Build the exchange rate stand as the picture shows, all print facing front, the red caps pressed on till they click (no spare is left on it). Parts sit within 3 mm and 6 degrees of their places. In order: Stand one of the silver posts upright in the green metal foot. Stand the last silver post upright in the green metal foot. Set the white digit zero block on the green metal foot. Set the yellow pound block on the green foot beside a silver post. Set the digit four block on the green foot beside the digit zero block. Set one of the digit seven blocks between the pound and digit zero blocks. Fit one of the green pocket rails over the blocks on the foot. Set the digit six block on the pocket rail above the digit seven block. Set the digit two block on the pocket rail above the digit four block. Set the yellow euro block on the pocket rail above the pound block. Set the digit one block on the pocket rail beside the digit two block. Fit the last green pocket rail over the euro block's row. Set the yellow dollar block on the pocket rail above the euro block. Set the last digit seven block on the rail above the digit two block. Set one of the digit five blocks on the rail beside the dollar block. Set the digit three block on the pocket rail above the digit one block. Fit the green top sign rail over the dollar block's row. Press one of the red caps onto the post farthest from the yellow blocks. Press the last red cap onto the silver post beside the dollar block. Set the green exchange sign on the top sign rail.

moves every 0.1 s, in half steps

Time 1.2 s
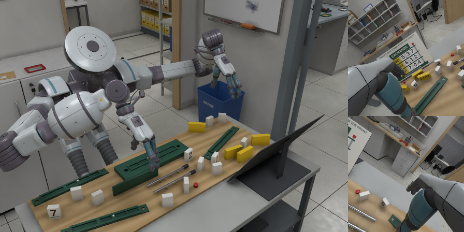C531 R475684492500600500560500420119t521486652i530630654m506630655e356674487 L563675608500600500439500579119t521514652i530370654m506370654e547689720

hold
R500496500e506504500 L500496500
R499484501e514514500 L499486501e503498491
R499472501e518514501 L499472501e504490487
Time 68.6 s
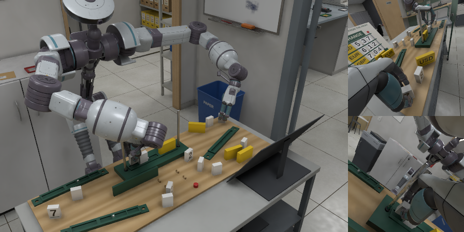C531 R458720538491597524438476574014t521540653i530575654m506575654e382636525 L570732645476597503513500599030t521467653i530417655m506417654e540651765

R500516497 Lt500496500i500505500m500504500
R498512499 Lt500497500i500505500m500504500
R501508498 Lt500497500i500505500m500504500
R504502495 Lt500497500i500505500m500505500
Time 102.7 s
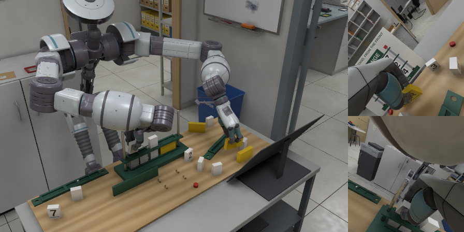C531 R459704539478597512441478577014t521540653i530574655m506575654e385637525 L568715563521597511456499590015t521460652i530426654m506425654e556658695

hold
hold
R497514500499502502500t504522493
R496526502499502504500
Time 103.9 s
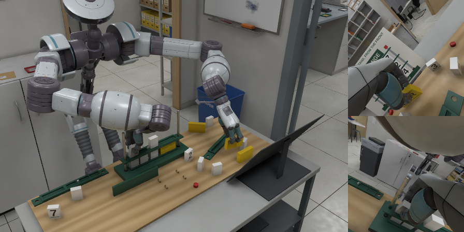C531 R459709539484599502441489580014t521540653i530574655m506575654e382637525 L568714563521597511456499590014t521460652i530426654m505425654e556658695

R494500515484500485500
R497500510488500489500
R495502504498500489500
R494504498507502488500
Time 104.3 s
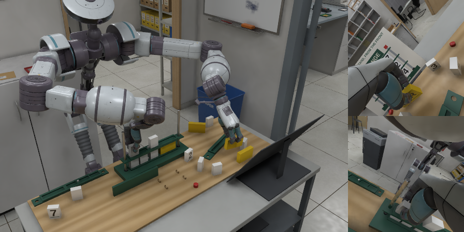C531 R458709541492600496440499580014t521540653i530574655m506575654e376635524 L568715563521597511456499590014t521460652i530426654m505425654e556658695

R489506494510502490500
R489504494509502492500e474504495
R494502498
R498502499
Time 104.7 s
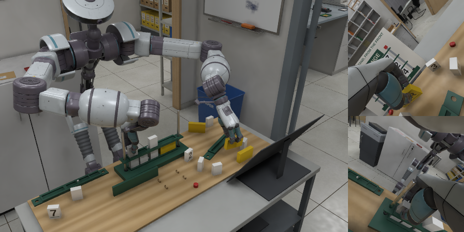C531 R457710540497600501441498581014t521540653i530574655m506575654e371636523 L568714563521597511456499590014t521460652i530426654m505425654e556658695

R502504501
hold
hold
hold
R500502500t502511497i500492498m500496499 L483486482500490500500
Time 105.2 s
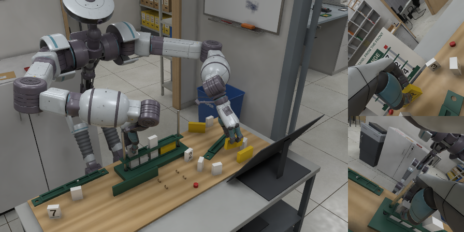C531 R457710540497600501441498581014t521540653i530574655m506575654e371636523 L568714563521597511456499590014t521460652i530426654m505425654e556658695

R500500500t501500500i500499500m500499500 L464468465497482500500
Rt500499500i500501500m500501500 L430448450496480499500
L406440452497484498500e491482431
Rt500500499i500501500m500501500 L382438467495490494500e493476440
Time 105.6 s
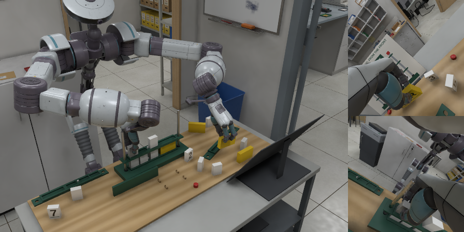C531 R457710540497600501441498581018t521538653i530576655m506576654e371636523 L556706555520597511446501584014t521460652i530426654m505425654e555656684

R500496500t500499500m500502500 L372444487495494494500e493478452
R499476502t500496500i500505500m500506500 L365458507493496492500e493488462
R500448503498500499500t500498500i500504499m500503500 L367464518494496491500t502480494m501508496e492488461
R501416506498506496500t500496500i500506499m500504500 L366474529494496491500e490492457
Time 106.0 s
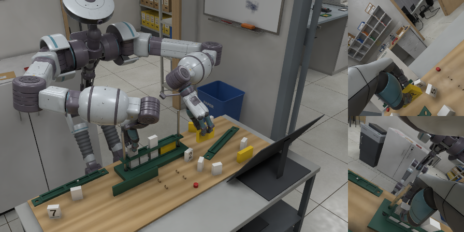C531 R457705540497600500441498581025t521535653i530579655m506581654e370634523 L530697554525597507443509582014t521460652i530426654m506425654e554653676

R497394508498512496500t500499500i500502500m500501500e475448504 L366478535494496491500e489494454
R482380497495520496500t500496500i500504500m500504500e455440504 L371484539494498491500e485496449
R463384482494522495500t500498500e436444505 L380486540494498491500e482496444
R432416457494520495500e412464501 L387490541496498492500e478498439
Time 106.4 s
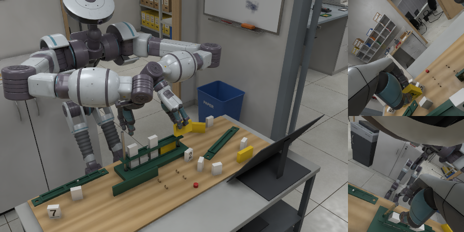C531 R454683540500600497451503587031t521532653i530584654m506584654e362623523 L505693562531595502442517580014t521461653i530426654m506425653e551652667

R409458435498516496500e396488499 L397494538498498493500e478482439
R397500418500512497500e394510498 L424508528499498494500e481466451
R396528415500508500500e404522501 L454520515501498496500e488458466
R404548418499506502500e416530502 L481520506e493466482
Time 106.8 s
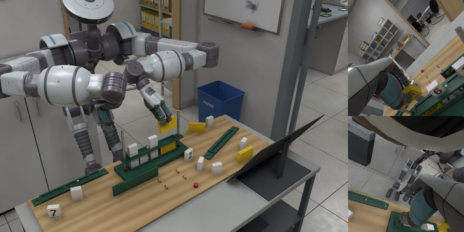C531 R434679525503600495459506591032t521532653i530584654m506585655e341623523 L489693568535594500442522578014t521461653i530426654m506425653e548647658

R409560422500504503500e425534504 L496512502e498474493
R413568425500504503500e435536504 Le500482500
R417580428500504503500e444540505
R421590431502504501500e458540503 L500500500
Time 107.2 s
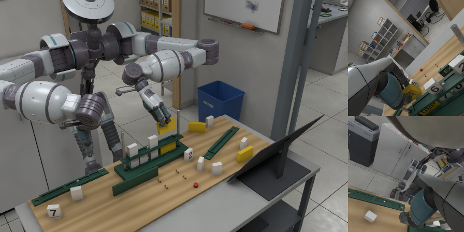C531 R416693510502600496462504593032t521532653i530584654m506585655e327631524 L489695568535594501442521578014t521461653i530426654m506425653e548643657

R431596436503504502500e468538503
R445600447503506502500e483540500
R462598461503506502500e494538498
R477582478502506504500
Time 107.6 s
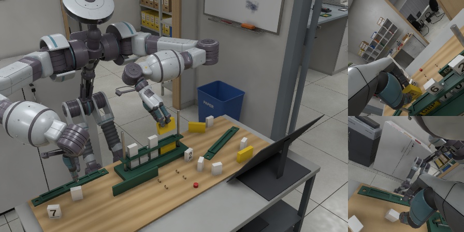C531 R404713499501600500466501594032t521532653i530584654m506585655e322639525 L489695568535594501442521578014t521461653i530426654m506425653e548644657

R490560490
R500532497
R500514500
hold
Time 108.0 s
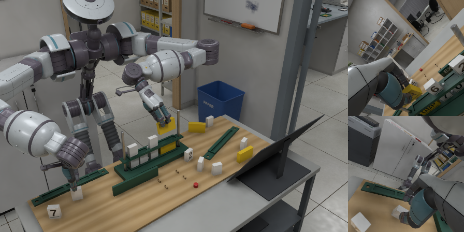C531 R403721497499600500467500594032t521532653i530584654m506585655e323642524 L489695568535594501442521578014t521461653i530426654m506425653e548644657

R499502502
hold
hold
R500522500501502498500 L501528498498500499500
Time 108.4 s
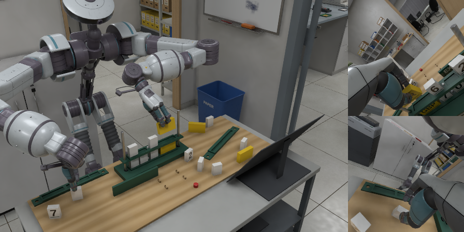C531 R403721498499600500467500594032t521532653i530584654m506585655e323642524 L489695568535594501442521578014t521461653i530426654m506425653e548644657

R500540500 L504552498497498498500
R501552498e510516497 L504562498e498532496
R502540497t500502500i500499500m500498500 L502546497e498518496
R500528500t500505500i500496500m500495500 L501532498
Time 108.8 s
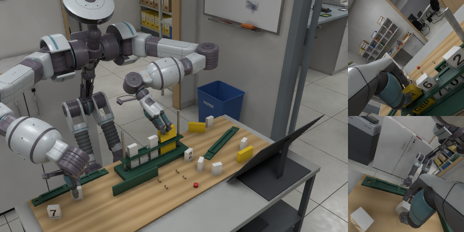C531 R403730497500600500468500595031t521532653i530584654m506584655e325645524 L489706568536593500441523578014t521461653i530426654m506425653e547649656

R499514502m500495500 L499518502
Rt500504500i500496500m500495500 L496504505498502499500
R500500500t500503500i500496500m500495500 L495504506500502500500
Rt500503500i500496500m500495500 L500504500506500505500
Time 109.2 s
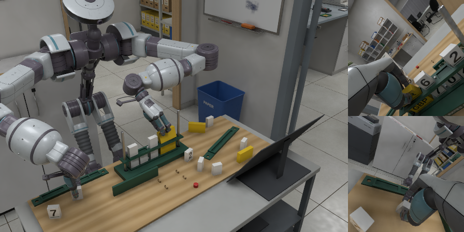C531 R403731498500600500468500595021t521537653i530579654m506578655e325646524 L489707568537593499442523578014t521461653i530426654m506426653e547650656

Rt500503500i500496500m500495500 L505504494513498510500
Rt500499500i500496500m500499500 L508502486518500513500
Rt500499500i500501500m500499499 L509502484521500516500
Rt501509498i500496499m500497499 L506502485519500514500
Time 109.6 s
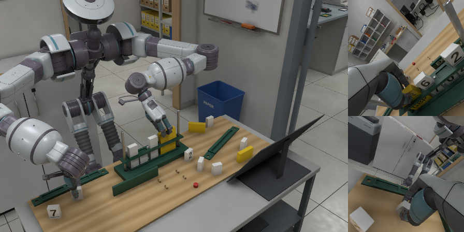C531 R403731498500600500468500595019t521537653i530576655m506575655e325646524 L490708566528595512440507580014t521461653i530426654m506426653e547650656

R501500498t502519495i500491497m500494498 L504502485513500512500m500506497e498494496
R500484500t502524492i500486495m501492497 L503504492504500508500
R500466500 L504504501497500508500
R499444502i499485495m501491496 L505504506
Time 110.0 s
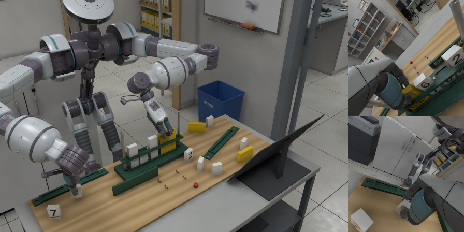C531 R403728497500600500468500595014t522541653i530576654m506575655e324645524 L490708565522596515440501580015t521461653i530426654m506425653e547650657

R502432501e493474502 L507504508495500504500
R500436500e493472502 L505506504
R501452498
R498476499
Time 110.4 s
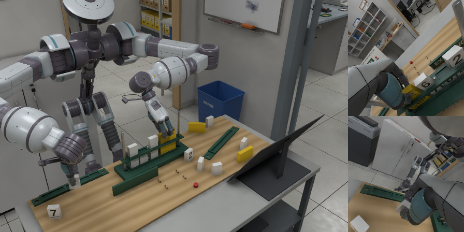C531 R403715498500600500468500595014t522541653i529576654m506575655e322640525 L491708566521597513440502580014t521461653i530426654m506425653e548651659

hold
hold
hold
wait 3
R503500500
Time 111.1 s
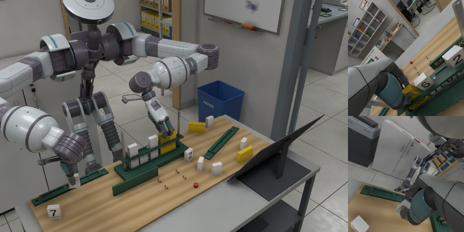C531 R403715498500600500468500595014t522541653i529576654m506575655e322640525 L491708566521597513440502580014t521461653i530426654m506425653e548651659

hold
hold
hold
R524498501501496506500 Lt502484496i500510497m500505499
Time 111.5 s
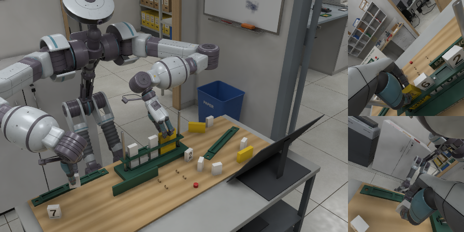C531 R403715498500600500468500595014t522541653i529576654m506575655e322640525 L491708566521597513440502580015t521461653i530426654m506425653e548651659

R553492502504490511500 Lt501495499i500503499m500502500
R590486507507484518500e620488480 Lt500501500i500499500m500500499
R612480511506480522500e652472484 Lm500500499
R627472517505478524500e676452494 Lt500501500i500499500m500499500
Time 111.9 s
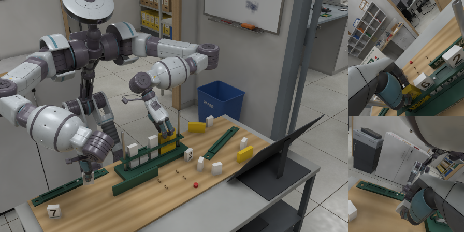C531 R421712499487599504458491590014t522541653i529576654m506575655e343638521 L491709566521597513440502580018t521463653i530425654m506424652e548651659

R626464522504478521500e673446509 L502498501i500499500m500499500
R621454528502482517500e660450520 L500474503t500502500i500497500m500496500
R614450538502484514500e652438534 L507450500499500502500t500505500i500493500m500493501
R606448552502488511500e635430543 L540440490496506512500t501505500i500493500
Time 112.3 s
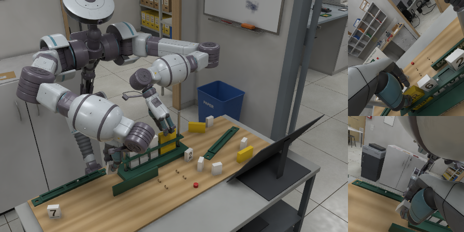C531 R444703505475597505448483584014t522541653i529575654m506575655e377627525 L492703566520597513440502580027t521466653i530420654m506419653e549649660

R599444561501490506500e615428546 L581442478495514524500t501503500
R587452580502494501500e578450536 L617452480492526531500
R578458593504494498500 L629460491489534532500m500499501
R558470603508496496500e527478518 L623482529488536526500
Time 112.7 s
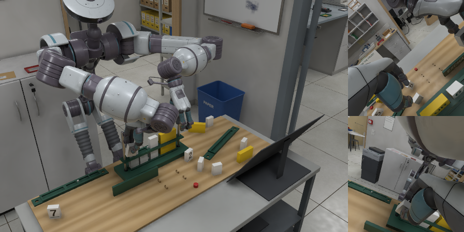C531 R462693522474596505444481581014t522541653i529575654m506575655e395616533 L514693562503600506456496590031t521468653i530417655m506416654e555646681

R541480608509498494500e516478512 L603506569490532517500
R529490609510498493500e502482507 L573526599491524508500
R521494598509498492500e496488502 L549528604492514501500
R510514570e501504498 L529534589497506498500
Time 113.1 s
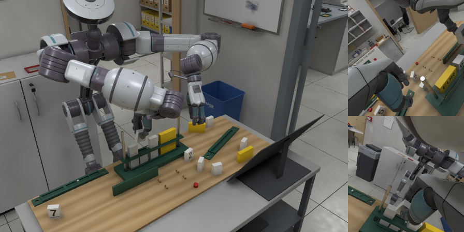C531 R468691543478597509442479579014t522541653i529576654m506575655e397612535 L527698581499600501470499595032t521468653i530417655m506416655e557651712

R504524538507500498500e502512497 L519526559498504496500
R502522511 L508514526
R500516500
R500506497
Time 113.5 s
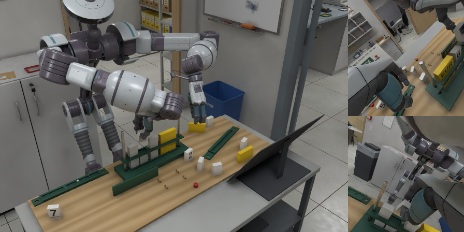C531 R469695546478597512442478578014t522541653i529575654m506575655e398614534 L529701586500600500471500596031t521468653i530417655m506416655e556651722

hold
hold
hold
Rt501521493
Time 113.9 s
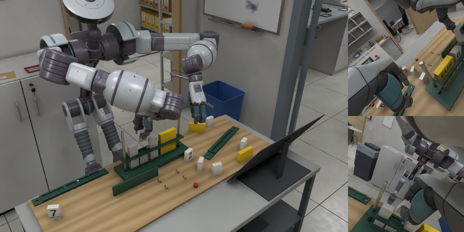C531 R469695546478597512442478578014t522541653i529575654m506575655e397614534 L529700587500600500471500596031t521468653i530417655m506416655e556651722

hold
hold
hold
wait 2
R500516500500498500500
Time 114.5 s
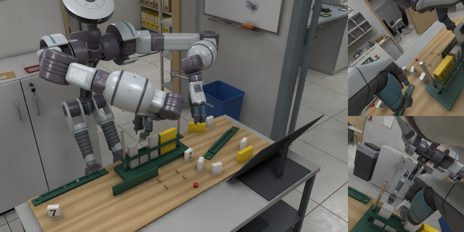C531 R469695546479597512442478578014t522541653i529575654m506575655e397614534 L529700586500600500471500596031t521468653i530417655m506416655e556651722

R500534500502496501500
R500552500503494502500e516528499
R500554500502492501500e517528500
R502544501e513524500
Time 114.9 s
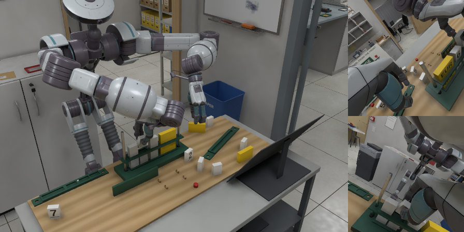C531 R468704546477597512439476576014t522541653i529575654m506575655e400619534 L529701586500600500471500596031t521468653i530417655m506416655e556651722

R500530503500498500500e508518499
R499518502e506510499
R497514500e501508498
R504506495e504504501
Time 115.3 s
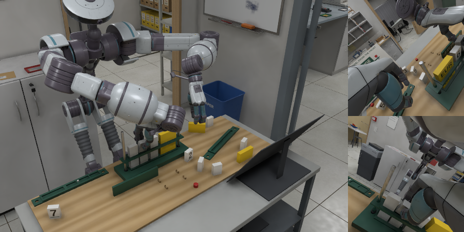C531 R468708546477596512439476575014t522541653i529575654m506575655e401622534 L529701586500600500471500596031t521468653i530417655m506416655e556651722

R505502494e506502502
R501502498494500495500e497488500
R496500505487500490500
R492498511481500486500
